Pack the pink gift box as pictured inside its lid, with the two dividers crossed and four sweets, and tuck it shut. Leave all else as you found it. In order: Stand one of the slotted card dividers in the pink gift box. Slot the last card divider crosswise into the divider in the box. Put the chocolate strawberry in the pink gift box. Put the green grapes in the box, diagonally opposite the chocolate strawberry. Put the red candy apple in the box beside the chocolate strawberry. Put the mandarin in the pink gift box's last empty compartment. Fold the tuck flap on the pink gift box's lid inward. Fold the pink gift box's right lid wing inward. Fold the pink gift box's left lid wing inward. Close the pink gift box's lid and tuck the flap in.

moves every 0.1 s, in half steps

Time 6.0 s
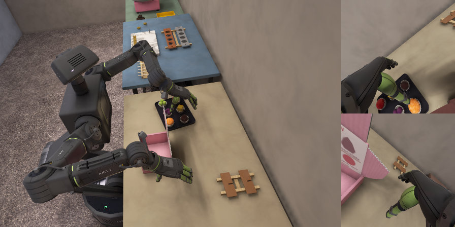C544 R482699371500600500599500516096t515488623i521606624m504606625r487607622l472604602e386654341 L493696461500600500401500485096t515512623i521394624m504394625r487393622l472396602e445653531

R499498502 L499498502
Rm500498500
Ri498500500m500481499r500489501l500498501
Ri496500500m500456485r500458494l502476507
Ri495500500m502445462r502437467l506446496
Rm502460456r503450448l507439468
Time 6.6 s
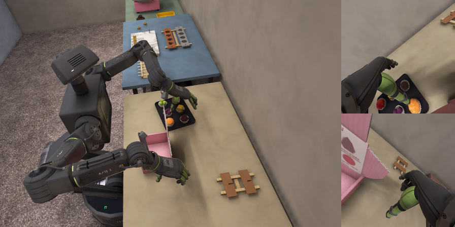C544 R482699371500600500599500516076t515488623i517605624m505552599r488550602l476562605e386654341 L493696461499600500401500485096t515512623i521394624m504394625r487393622l472396602e445653531

Ri498500500l505462455
Rl501489465
Rm500499494l500500486
Rm500500495r500501495l501500495
Rl501501497
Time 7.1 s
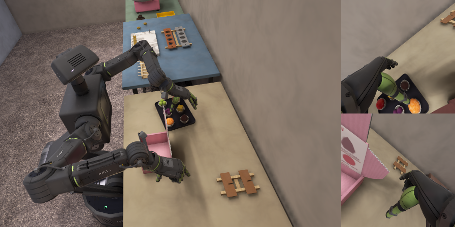C544 R482699371500600500599500516072t515488623i515605624m506544575r490540568l479538562e386654341 L493696461499600500401500485096t515512623i521394624m504394625r487393622l472396602e445653531

Rl500501497 Li501500500r500511501l500502501
Rr500500499l500501499 Li502500500m501500500r500542494l502524507
Li502500500m502500500r502563467l506554496
Lr503550448l507561468
Ll505538455
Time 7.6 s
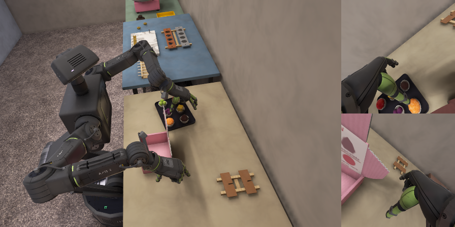C544 R482699371500600500599500516072t515488623i515605624m506544574r490540566l479539560e386654341 L493696461499600500401500485096t515512623i523394624m506394625r490460580l478459586e445653531

Ll501511465
Ll500500486
Lr500500495l501500495
Ll501499497
L499498504r500500498l501500498 B500499500
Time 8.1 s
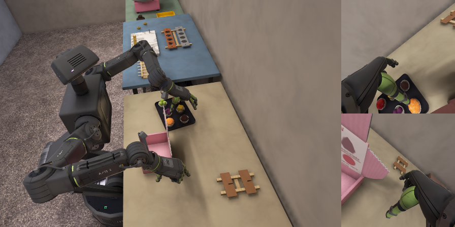C544 R482699371500600500599500516072t515488623i515605624m506544574r490540566l479539560e386654341 L493696461499600500401500485096t515512623i523394624m506394625r490460567l479462561e445653531

L500498506r500500499l500499499 B499498500
L499498508 B499497500
L498498510 B499496500
L499498513 B499495500
L501500513 B499494500
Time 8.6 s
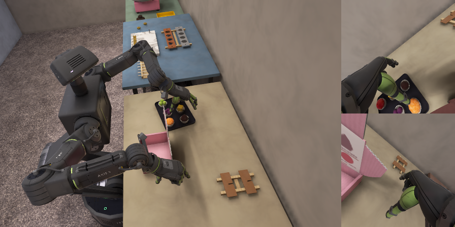C544 R481699368500600500599500516072t515488623i515605624m506544574r490540566l479539560e386654339 L493696461500600500401500485096t515512623i523394624m506394625r490460566l479461560e444653531

L500500515 B498494500
L500498517 B498493500
L499498519 B498492500
L500498522 B498490500
L502498522 B497490500
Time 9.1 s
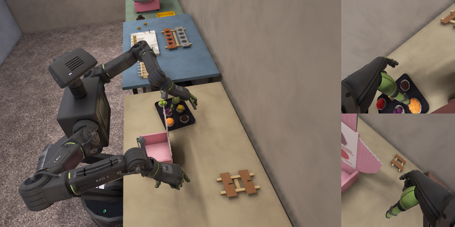C544 R481699364500600500599500516072t515488623i515605624m506544574r490540566l479539560e386654335 L493696461500600500401500485096t515512623i523394624m506394625r490460566l479461560e443653531

L502498522 B497489500
L500498526 B497489499
L501498529 B497488499
L501498529 B497487500
L501498529 B496487500
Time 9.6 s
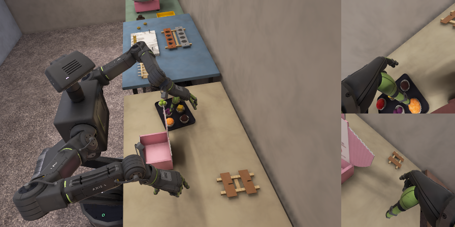C544 R480699357500600500599500516072t515488623i515605624m506544574r490540566l479539560e385654329 L493696461500600500401500485096t515512623i523394624m506394625r490460566l479461560e441654530

L503498529 B496486500
L500498532 B496486500
L500498532 B496485500
L502500533 B496485500
L504498534 B496484500
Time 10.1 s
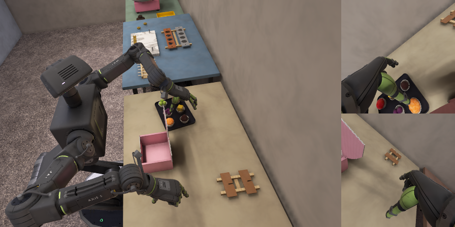C544 R479699349500600500599500516072t515488623i515605624m506544574r490540566l479539560e384654320 L493696461500600500401500485096t515512623i523394624m506394625r490460566l479461560e438655529

L502498533 B496484500
L501498535 B496484500
L502498538 B496484500
L502500538 B496484499
L501500535 B496484499
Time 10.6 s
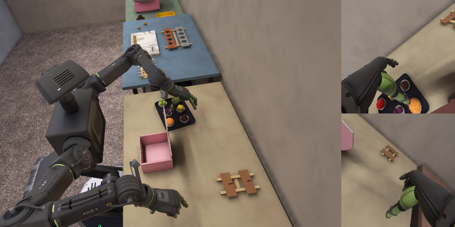C544 R478699339500600500599500516072t515488623i515605624m506544574r490540566l479539560e383654311 L493696461500600500401500486096t515512623i523394624m506394625r490460566l479461560e435656527

L503498536 B496483500
L503498536 B496483500
L501498535 B495483500
L501498535 B495484500
L501498535 B496484500
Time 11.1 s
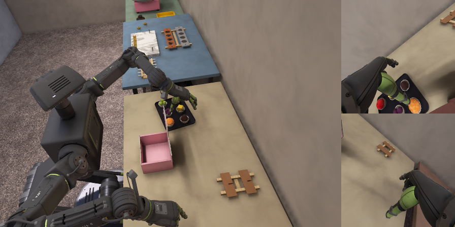C544 R477699330500600500599500516072t515488623i515605624m506544574r490540566l479539560e382654302 L493696461500600500401500486096t515512623i523394624m506394625r490460566l479461560e430658525

L503500536 B496484500
L503500536 B496484500
L502498533 B496485500
L502498533 B496485499
L502498531 B496485499
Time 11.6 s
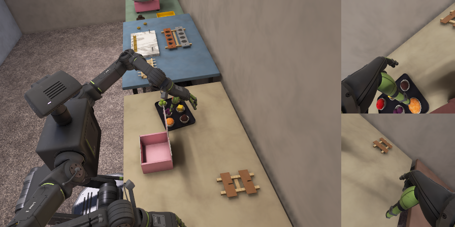C544 R476699321500600500599500516072t515488623i515605624m506544574r490540566l479539560e381654293 L493696461499600500401499486096t515512623i523394624m506394625r490460566l479461560e426659522

L501498530 B496486500
L501498529 B497487500
L501500530500498500500 B497487500
L502500527 B497488500
L501498524 B497488500
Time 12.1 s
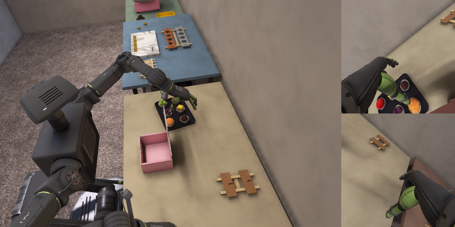C544 R475699314500600500599500516072t515488623i515605624m506544574r490540566l479539560e380654286 L493696461499600500401500485096t515512623i523394624m506394625r490460566l479461560e422661518

L501498524 B497489500
L502498522 B497490500
L500498522 B498491500
L500498522 B498491500
L501500518 B498492500
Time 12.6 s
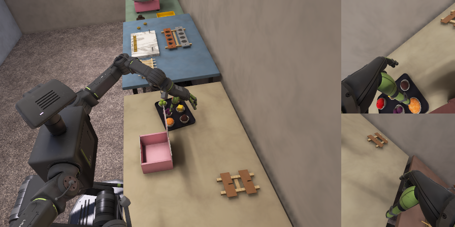C544 R475699309500600500599500516072t515488623i515605624m506544574r490540566l479539560e379654280 L493696461499600500401499485096t515512623i523394624m506394625r490460566l479461560e420662516

L500500515 B498493500
L499498513 B498494500
L499498513 B499495500
L500498511 B499496499
L501500509 B499497499
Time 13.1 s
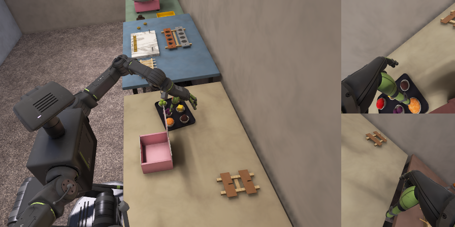C544 R474699305500600500599500516072t515488623i515605624m506544574r490540566l479539560e379654277 L493696461499600500401500485096t515512623i523394624m506394625r490460566l479461560e418662514

L500500506 B499498500
hold
hold
hold
hold
R501500498503502499500
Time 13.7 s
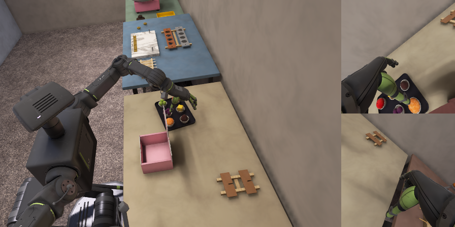C544 R474699305500600500599500516072t515488623i515605624m506544574r490540566l479539560e379654276 L493696461499600500401500485096t515512623i523394624m506394625r490460566l479461560e418663514

R507502494507504499500
R513508490512506498500e509530489
R520512487516508498500e513544484
R529520488520508497500e520554482
R537526489523510496500e526562483
